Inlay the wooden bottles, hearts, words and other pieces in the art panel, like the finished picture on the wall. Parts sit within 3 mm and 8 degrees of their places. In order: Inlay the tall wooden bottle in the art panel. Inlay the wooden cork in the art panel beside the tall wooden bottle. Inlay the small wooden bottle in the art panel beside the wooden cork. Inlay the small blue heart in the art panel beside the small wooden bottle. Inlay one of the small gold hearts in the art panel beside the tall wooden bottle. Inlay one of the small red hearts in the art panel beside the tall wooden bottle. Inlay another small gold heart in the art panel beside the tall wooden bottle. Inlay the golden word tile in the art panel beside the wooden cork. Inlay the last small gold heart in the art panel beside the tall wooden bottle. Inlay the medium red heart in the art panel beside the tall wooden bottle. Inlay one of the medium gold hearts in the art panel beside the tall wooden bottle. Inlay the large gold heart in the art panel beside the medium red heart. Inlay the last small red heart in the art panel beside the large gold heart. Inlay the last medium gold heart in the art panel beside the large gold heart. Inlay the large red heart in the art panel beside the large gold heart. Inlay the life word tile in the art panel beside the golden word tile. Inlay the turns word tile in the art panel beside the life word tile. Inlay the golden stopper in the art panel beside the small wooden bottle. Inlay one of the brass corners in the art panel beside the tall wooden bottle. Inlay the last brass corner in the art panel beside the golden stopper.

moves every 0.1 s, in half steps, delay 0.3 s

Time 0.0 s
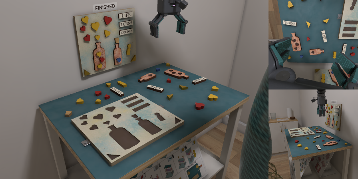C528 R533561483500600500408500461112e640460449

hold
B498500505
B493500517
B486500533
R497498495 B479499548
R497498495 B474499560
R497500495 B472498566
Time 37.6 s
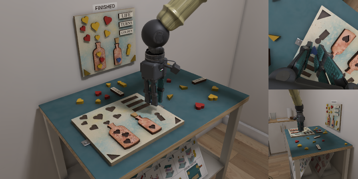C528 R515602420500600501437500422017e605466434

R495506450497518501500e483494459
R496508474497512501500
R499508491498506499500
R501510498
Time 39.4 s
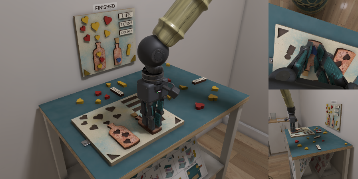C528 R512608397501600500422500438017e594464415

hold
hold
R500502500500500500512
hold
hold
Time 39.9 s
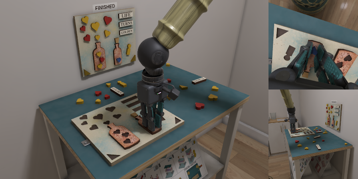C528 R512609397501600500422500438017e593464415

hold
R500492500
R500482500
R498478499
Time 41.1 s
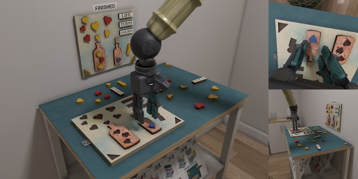C528 R505604403500600500413500451040e593464415

R428498564500534500500e456534505
R428500564502534501500e456536505
R428502564501532503500
R426502563501532503500
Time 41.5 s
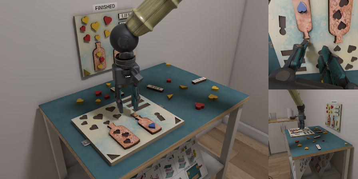C528 R490603417501600499403501475040e584471417

R428502564502532501500
R434504559502532501500
R445508550501534503500e460542507
R463512532501528503500e472532504
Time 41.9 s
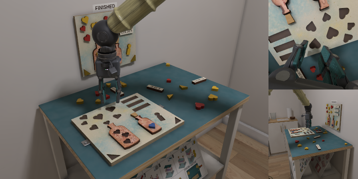C528 R472603433501600499400501503040e570483419

R480516517502516501500e481522500
R492518506502508501500e489514503
R497514501e499508510
R502510501e503504511
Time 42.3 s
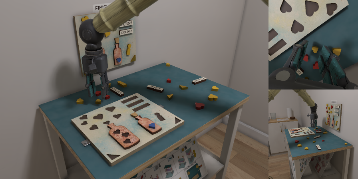C528 R461605442500600499403501524040e565490420

hold
R501500498
hold
hold
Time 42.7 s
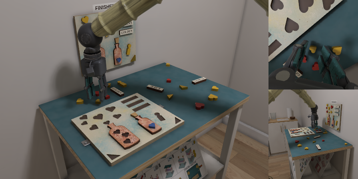C528 R461608443500600500404500528040e563492422

R500512500500500500494
R501522498
R501524498
R500516500
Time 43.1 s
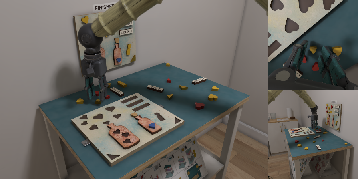C528 R461608443500600500404500527040e563492422

R500508500
R500504500500500500477
hold
hold
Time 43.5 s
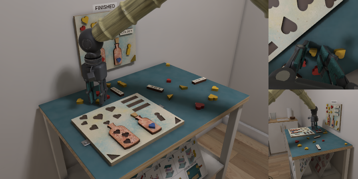C528 R461613443500600500404500527034e562494422

hold
R500498500
R500488500
R500476500
R501466496500496500500
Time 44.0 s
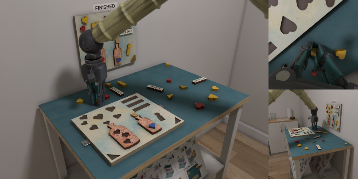C528 R461613443500600500404500527016e562494422

R505460489500490500500
R515464471500478500500
R525472453500462500500e531468501
R532482437500448500500e534468506
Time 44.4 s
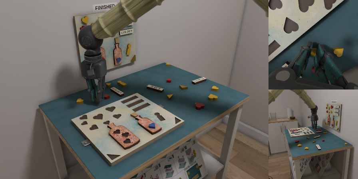C528 R461609443500600500404500526016e563492421

R536488430498438499500e531470508
R538496426499434497500e529476509
R538498424501434498500e528480511
R538500424500434500500
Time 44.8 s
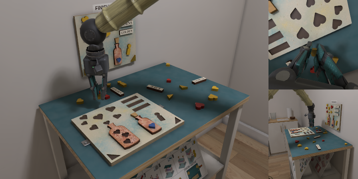C528 R465603433500600500400500499016e569485421

R540500426498436499500
R540500426498436499500
R538500426498436499500
R538500426499436497500e513496519
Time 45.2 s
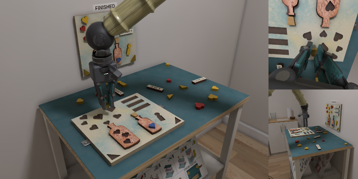C528 R475602415500600501416500445016e577479423

R538500426501434498500e511500520
R538502426500434500500
R538502426498436499500
R535502433499446497500
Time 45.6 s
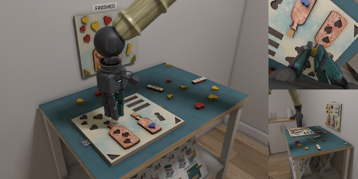C528 R483602400500600500447500415016e580477425

R527504446499456497500
R517506465498472499500
R509510484500486500500
R501510496e493508508
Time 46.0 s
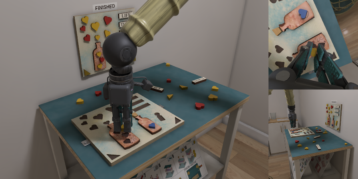C528 R491602384500600500493500400016e581477426

R498510499e495510509
R500508500498500499500e497504503
hold
R500498500
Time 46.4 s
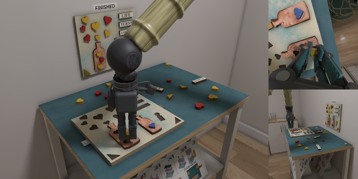C528 R493604379500600500507500400016e580478427

hold
hold
hold
R500506500500512500500
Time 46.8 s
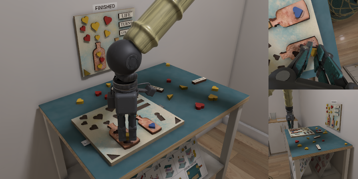C528 R493605379500600500507500400016e579479428

R498510499500520500500
R499512497502514501500
R501512498
R500512500
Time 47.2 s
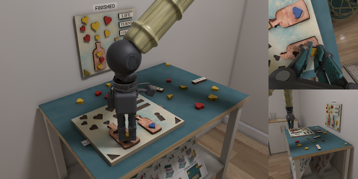C528 R493606380500600499501499400016e579478426

R500510500
R500508500
hold
hold
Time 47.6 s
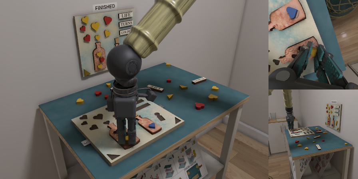C528 R493608379500600500497500400016e578478424

R500502500498500499511
hold
R500502500500500500500
hold
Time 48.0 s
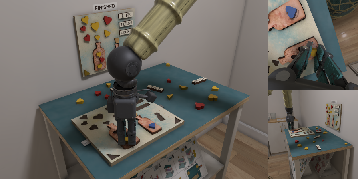C528 R493609379500600500497500400016e578479424

R500494500
R500484500
R501478503e512496508
R503480505500502500500e514496510
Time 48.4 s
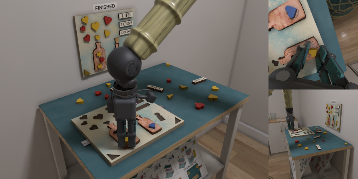C528 R493609379500600500497500400028e578479424

R507484519500502500515
R517486539
R527490561500502500500
R535496582e546494554
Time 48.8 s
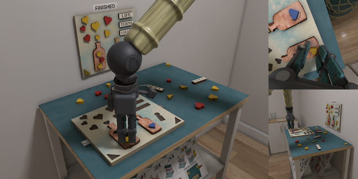C528 R493606380500600500496500400028e580478426

R540498594500502500500e551498564
R543500597e554498561
R542500595501502498500e556498555
R542500595501502498500e557502553
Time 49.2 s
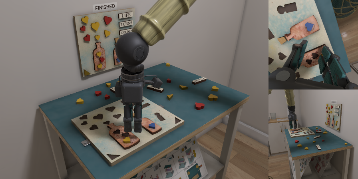C528 R498603393500600500495500400043e588476434

R541500597e557504553
R541500597500502500500e557504551
R541500597e558506549
R541498597503502499500e559508546
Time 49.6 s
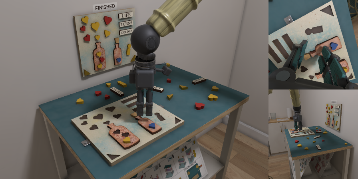C528 R509603417500600499494499400043e604476450

R542498595503502499500e558512543
R542500595e558512543
R541500597501502498500e557514541
R539500596e557516539
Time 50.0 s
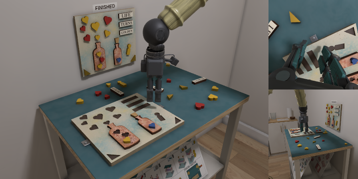C528 R517603436500600499493499400043e614478459

R539500596502502501500e558518535
R541498597502502501500e557516532
R542500595e553518531
R540502594503502499500e551520531
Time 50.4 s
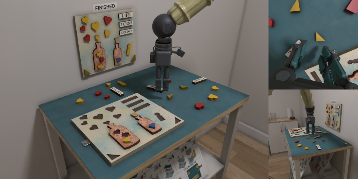C528 R527603457500600499491499400043e628481468

R536504587503504499500
R531506570
R519512546
R510516522500502500500
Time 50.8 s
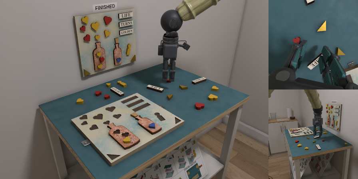C528 R537604481500600500490500401043e643487477

R502518507
R499514502
R500508500
hold
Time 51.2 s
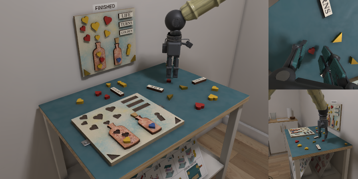C528 R541607490500600499488499401043e645490479

hold
hold
R499512497500500500494
R499522497e492510506
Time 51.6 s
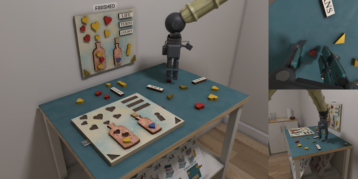C528 R541608490500600499488499401043e644490480

R501522498e492510506
R501516498e494506505
R499508497e495504503
R498504499e497502501
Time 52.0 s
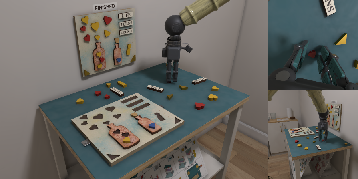C528 R541611490500600499488499401036e643491480

Re499500502
R500500500500500500477
hold
hold
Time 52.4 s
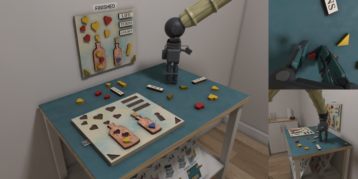C528 R541613490500600499488499401037e643492481

hold
R500498500
R501488498
R501478498
R499466496500498500500
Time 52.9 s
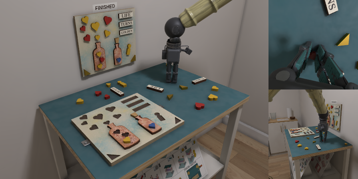C528 R541613490500600499488499401019e643492481

R495460490500492500500e511490491
R486462472501482498500e502492492
R476472451501472498500e488494492
R462482426500466500500e470492489
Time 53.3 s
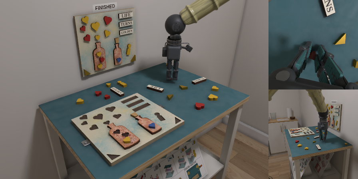C528 R541609489500600499489499401019e644490480

R455490409500464500500e459490485
R452496404500466500500e450492485
R453500402499466502500e447496483
R452500404497466501500e445498483
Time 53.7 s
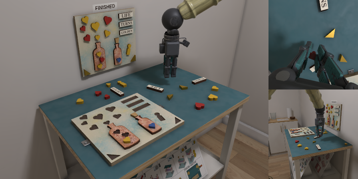C528 R536602479500600500508500400019e642488478

R452498404498466499500e441500482
R452500404500466500500e439500481
R452500404499466502500e439502479
R453500402497466501500e438504477
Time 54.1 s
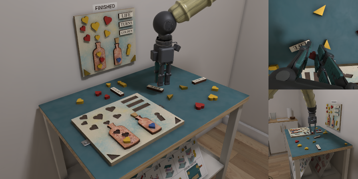C528 R525602458500600500534500406019e629486473

R452500404498466499500e435506474
R452500404500466500500e436506472
R452500404499466502500e436508470
R452500404499466502500e435510467
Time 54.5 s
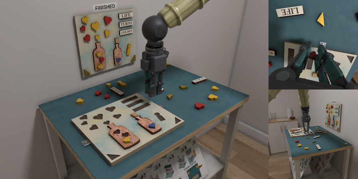C528 R513602433500600500560500420019e611487466

R454500404497466501500e435514467
R452502404498466499500e433516465
R454500406500466500500e434518463
R462502421499466502500
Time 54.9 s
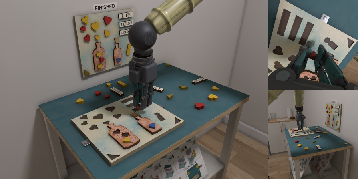C528 R503602412500600500579500439019e596489459

R472504441499468502500
R483508467497478501500
R492510485497488501500
R499510496
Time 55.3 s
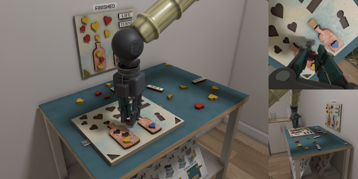C528 R493602393500600500592500461019e583492452

R500508500
R500506500
hold
hold
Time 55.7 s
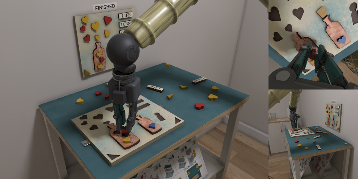C528 R492604390500600499595500469019e581494452

hold
hold
hold
R502500501
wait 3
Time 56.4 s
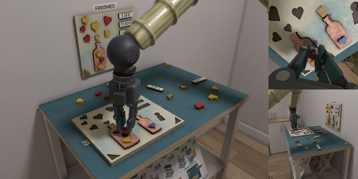C528 R492605390500600499595500469019e581494452

R500506500
R500510500
R498512499
R498512499
R500512500
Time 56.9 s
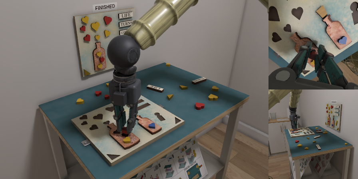C528 R492605390500600499595500469019e581494452

R500512500
hold
R500502500
hold
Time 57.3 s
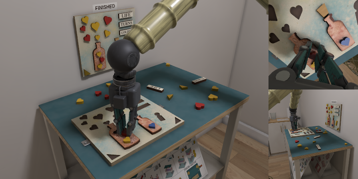C528 R492608390500600499595500469019e580495451

hold
R500502500502500501510
R500502500502500501506e497504501
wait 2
R500494500
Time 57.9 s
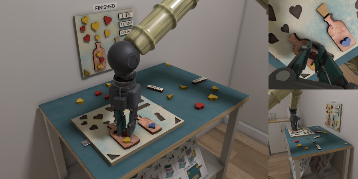C528 R492609390500600500595500469020e580495451

R501484498
R502478501500502500500
R503480505500504500500
R506484521500508500519
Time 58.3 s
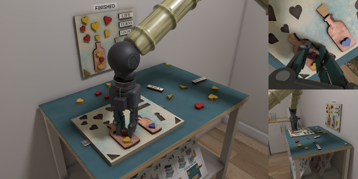C528 R492609390500600500595500469026e580496452

R513488540501510498500
R522492563500512500500e541496536
R532494587500512500500e557500551
R538498602500512500500e564502556
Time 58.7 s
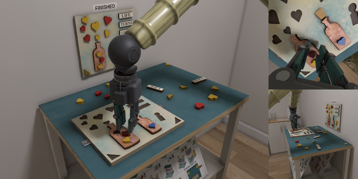C528 R492605392499600500594501466029e583494452

R537500604500512500500
R535500603501512498500
R536498601501512498500e563506547
R538500602500512500500e565510547
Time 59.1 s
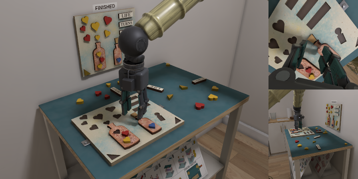C528 R499603410499600500591500457045e594493462

R538500602500512500500e565510541
R536500601503510499500e562510536
R535500603503510499500e561512534
R537498604501512498500e559512533
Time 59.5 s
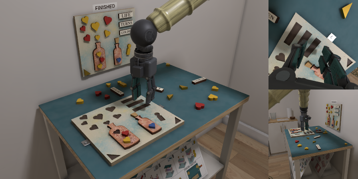C528 R507603433500600499586500449045e609495473

R538498602500512500500e558514530
R535500603502512501500e556514528
R536500601503512499500e553518525
R536500601501512498500e549518524
